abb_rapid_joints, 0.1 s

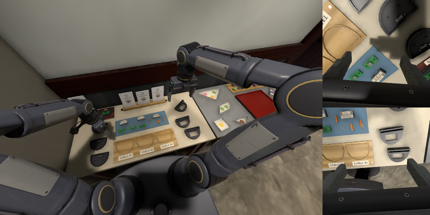R joints -1 6 13 99 -21 80 19, 389 -217 312, 0 0 -100, 0 -100 0, 110. L joints 4 21 4 114 -28 49 -32, 403 240 138, 0 -1 -100, 77 63 -1, 88. Torso joints 526. Base. Camera 44 -19 727, 58 -16 -80, -26 -97 0
T_ROB_R: MoveAbsJ [-1.3,6.2,12.8,99.4,-21.1,80.2,18.9], vmax, fine, tool0;
T_ROB_R: g_MoveTo 110.0;
T_ROB_L: MoveAbsJ [4.3,20.8,3.8,113.7,-28.5,49.0,-31.9], vmax, fine, tool0;
T_ROB_L: g_MoveTo 88.0;
Set_torso [525.5];
Set_base [0.0,0.0,0.0];

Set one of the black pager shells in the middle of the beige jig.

T_ROB_L: MoveAbsJ [13.3,23.4,4.3,115.7,-33.2,42.5,-54.1], vmax, fine, tool0;
Set_base [-0.1,-0.1,0.0];
